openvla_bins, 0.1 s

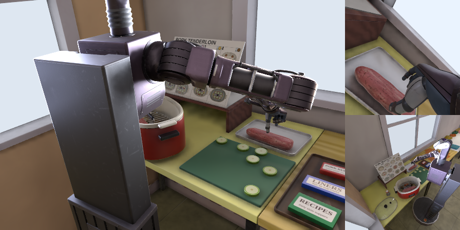R 407 48 1105, 8 90 43, 71 -35 61, 39, tips 13 4 104, 13 75 105, 6 37 62, -8 34 55, -18 33 50. Base. Camera 628, -8 -90 -43

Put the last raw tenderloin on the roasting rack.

129 135 131 128 128 128 124 128 128 128 128 128 128 128 128 128 128 128 128 128 128 128 128 128 128
